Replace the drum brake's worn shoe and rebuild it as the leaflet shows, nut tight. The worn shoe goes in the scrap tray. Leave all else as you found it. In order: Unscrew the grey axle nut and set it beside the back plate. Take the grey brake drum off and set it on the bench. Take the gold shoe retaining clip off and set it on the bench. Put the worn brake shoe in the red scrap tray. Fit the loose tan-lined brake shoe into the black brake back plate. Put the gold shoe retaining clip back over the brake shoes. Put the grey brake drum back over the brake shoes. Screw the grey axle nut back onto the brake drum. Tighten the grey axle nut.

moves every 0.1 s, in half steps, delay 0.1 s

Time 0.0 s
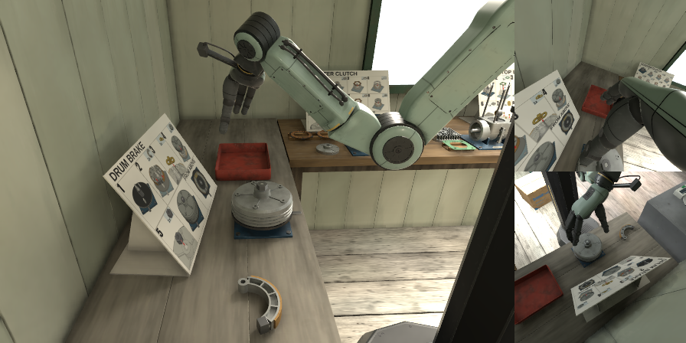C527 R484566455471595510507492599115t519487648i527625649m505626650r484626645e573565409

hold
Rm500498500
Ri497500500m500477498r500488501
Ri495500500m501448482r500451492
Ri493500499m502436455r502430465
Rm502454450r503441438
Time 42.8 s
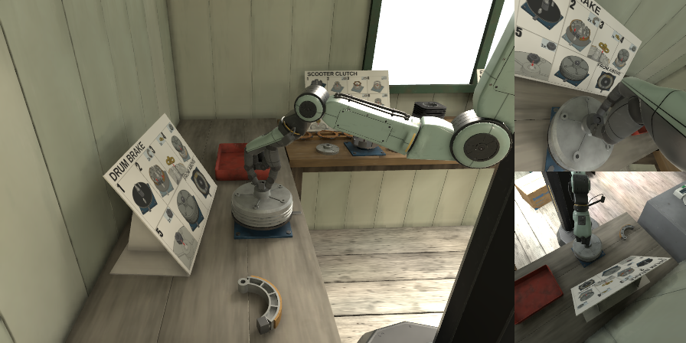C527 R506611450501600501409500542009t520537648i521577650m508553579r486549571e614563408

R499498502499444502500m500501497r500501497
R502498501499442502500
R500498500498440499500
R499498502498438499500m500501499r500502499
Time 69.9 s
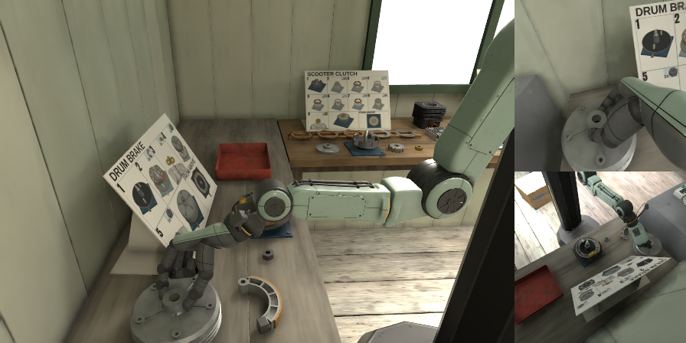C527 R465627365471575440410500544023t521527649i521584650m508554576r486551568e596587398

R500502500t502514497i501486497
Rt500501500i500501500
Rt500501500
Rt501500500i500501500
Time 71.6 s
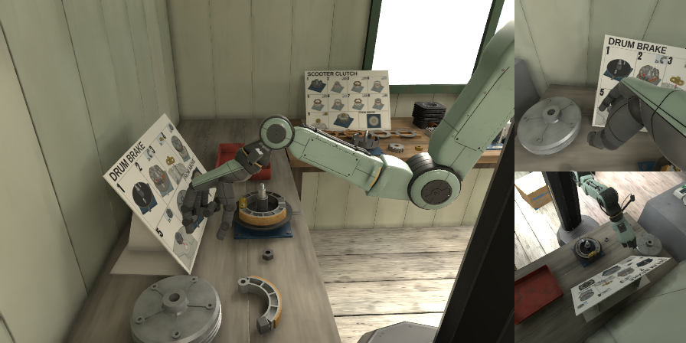C527 R476611400488591460404499527034t519520649i520593650m508553589r487548579e595586407

R534492602526482492500
R534492602526484494500
R536494603528484495500
R536496603528484495500
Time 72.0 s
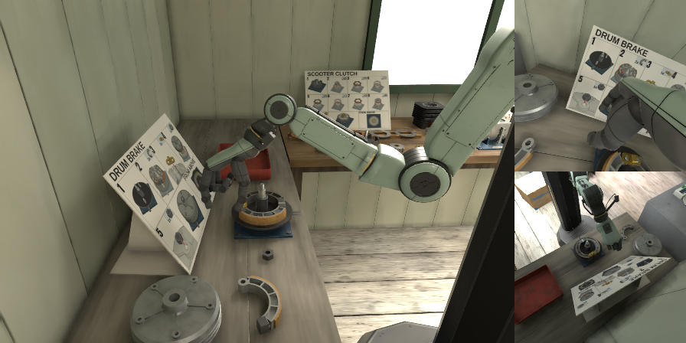C527 R485609426497598480401499513034t519520649i520593650m508553589r487548579e594585414

R534496598525484496500
R529496583523486497500
R523498564517488498500
R512500535510494499500
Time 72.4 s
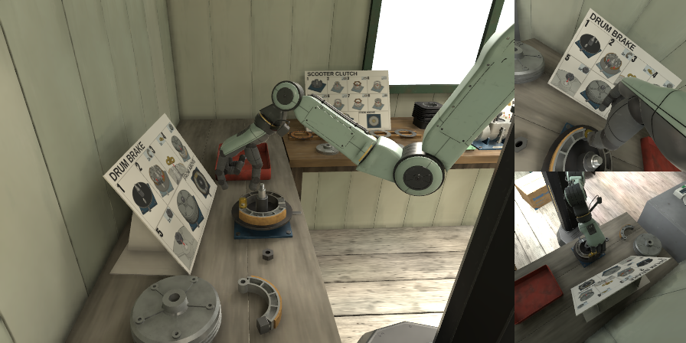C527 R492609446500600497400500502034t519520649i520593650m508553589r487548579e594585419

R503500511
R500500500
hold
Rt500502500i500498500
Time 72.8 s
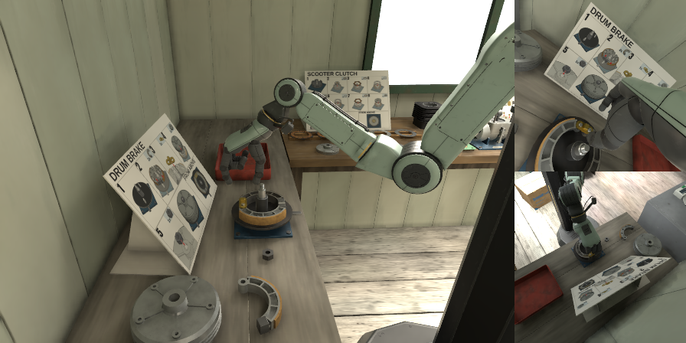C527 R493609449500600500400500500034t519520649i520593650m508553589r487548579e594585419

R500506500t500505500i500494500
R500514500t500509500i500491500
R500518500t500511500i500490500
R498516499t500510500i500494500
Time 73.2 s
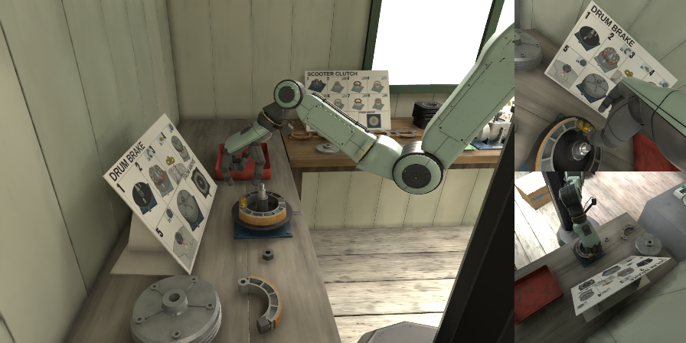C527 R493611449500600500400500500024t520526649i520586650m508553589r487548579e595585419

R498516499t500504500i501494500
R500516500t500500499i500498500
R500516500t500506498i501491498m500500499r500500499
R500516500t500501500i500498500m499500500r500500501
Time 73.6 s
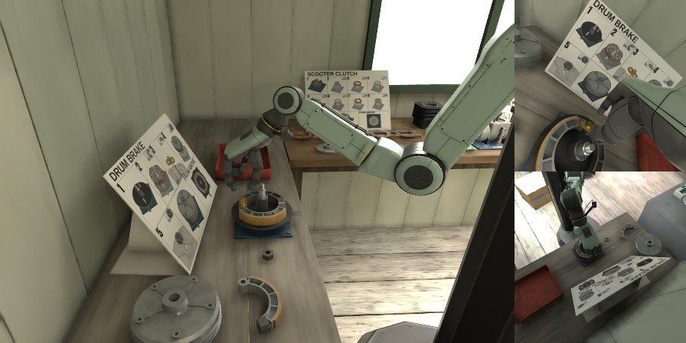C527 R493614449500600500400500500015t520532648i520580650m508553589r487548579e595585418

R501516498t500503500i500495499r501500500
R500516500t501511497i502487496m500500497r500500497
R500516500t500499500i500500499m500500501r499500500
R500516500i499506501r499500501
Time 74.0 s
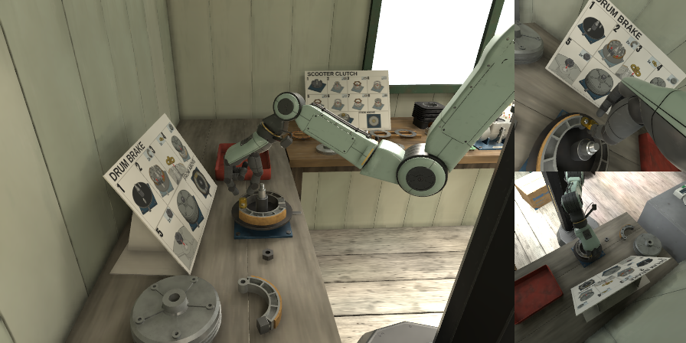C527 R493618449500600500400500500000t520541647i522568647m508553588r487548578e596586418

R500516500t499493502m500500502r500500502
R501516498
R501516498
R500516500
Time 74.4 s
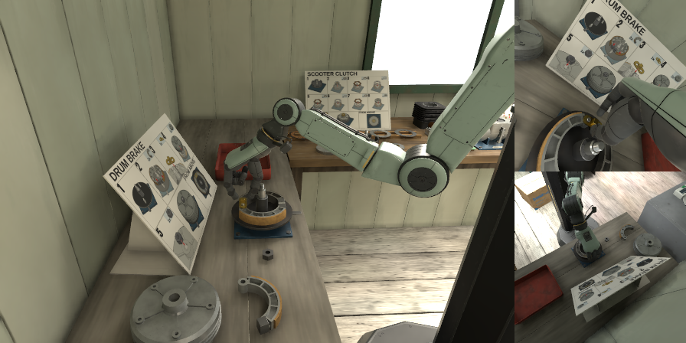C527 R493622449500600500400500500011t519535648i521577650m508553590r486548580e597586417

hold
R502504501
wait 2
Rt500503500i500499500
Rt500505500i500497500
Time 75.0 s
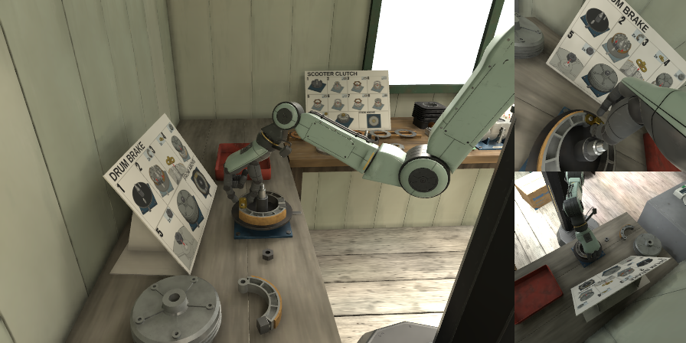C527 R492623449501600500400501500010t520536648i521577650m508553590r487548580e597586417

hold
Rt500504500i500497500
Rt500503500i501497500
Rt499504500
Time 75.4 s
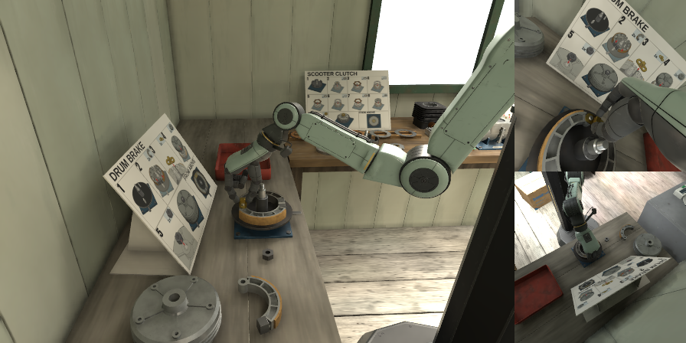C527 R493623449500600500400500500003t520541649i521573650m508552590r487548580e598586417

Rt500499500i500497501
Rt500498500i500497501
Ri500498500
Rt501513497i502490496m500500498r500500499
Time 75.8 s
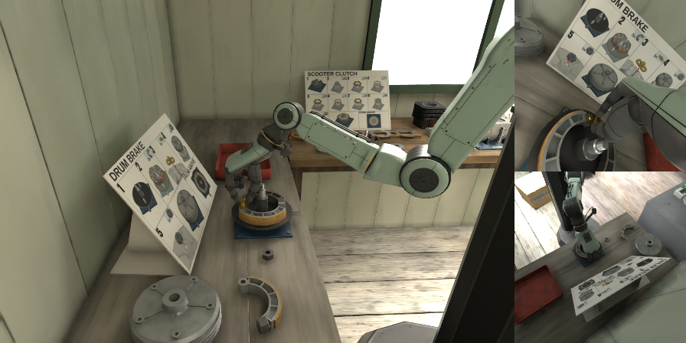C527 R493623449500600500400500500004t519539649i521571651m508552590r487548580e598586417

Rt502525492i503479491m500499496r500500496
Rt503532487i505472486
Rm500500496r500500496
R500500500500498500500i506472487m500500496r500500497
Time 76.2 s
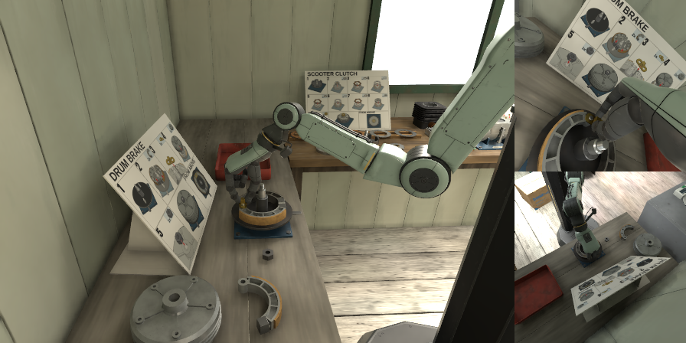C527 R493623449500600500400500500000t519543648i522569649m508552585r487548575e598586417

R498496499m500500496r500500497
R498492499m500500496r500501497
R500490500
R500486500m500500496r500501497
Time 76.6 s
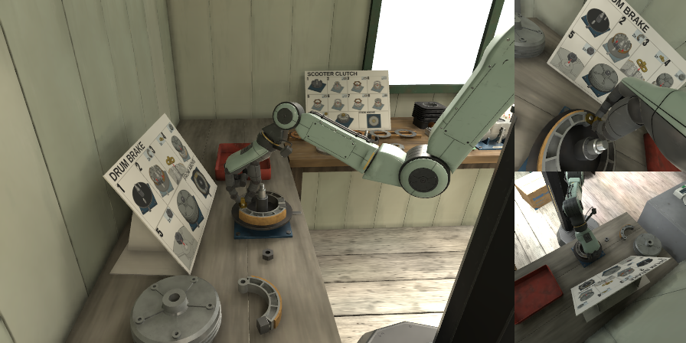C527 R493622449500600500400500500000t519543648i521569649m508552581r487549572e597586417

R500490500
R498492499t505530488m500501497r500501497
hold
hold
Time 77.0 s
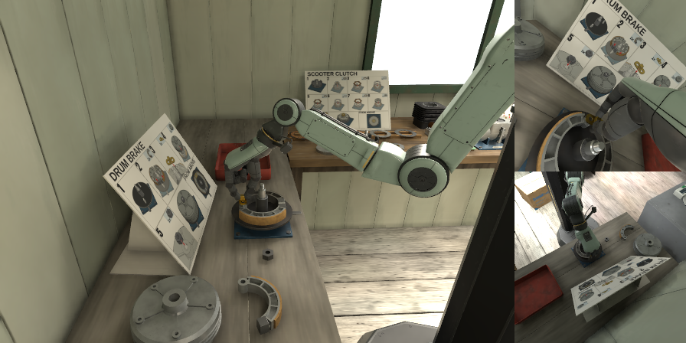C527 R492621449500600500400500500000t518543648i521570649m508553577r486550568e597586417

Rm500501499r500501499
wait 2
R500486491500506500500t505526490i504476490
R499472477500514500500t505523492i504479492
R495476451500528500500t505520493i504482493
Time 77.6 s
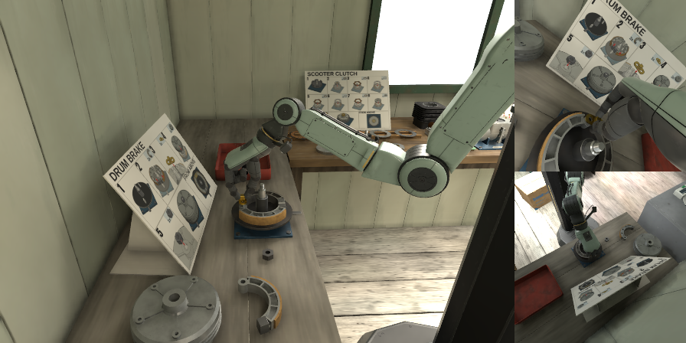C527 R492620449500600500400500501000t518543648i521570649m508554576r486551567e597586417

R489490430500542500500t504519494i503483494
R488504420500548500500t503517494i502484494
R488514415500550500500t503516495i501485495
R489526418500548500500
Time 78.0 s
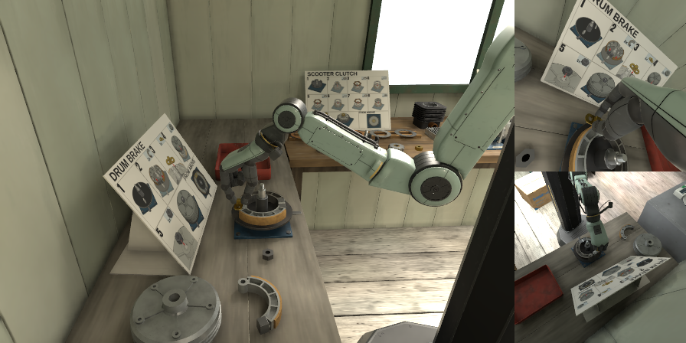C527 R491617433500600499406500534000t519543648i522570650m508554576r486551567e600588408

R490536421500546500500t503515495i502486495
R490552428500542500500i502485495
R492564438500536500500t503514495
R496566459500524500500
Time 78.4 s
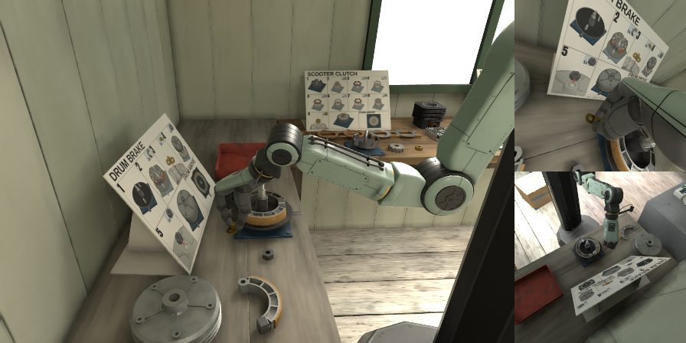C527 R489627416500600500423500563000t519544648i521571650m508554576r486551567e599588401

R497556480500512500500
R499542493
R499528497
R500516500499500502500
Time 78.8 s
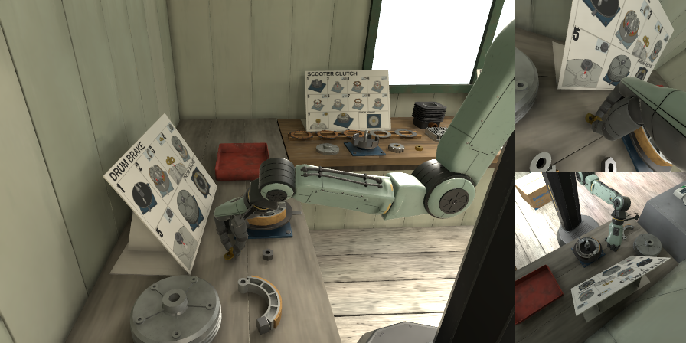C527 R488638412500600500428500570000t520543648i521571650m508554576r486551567e598587400

hold
hold
hold
hold
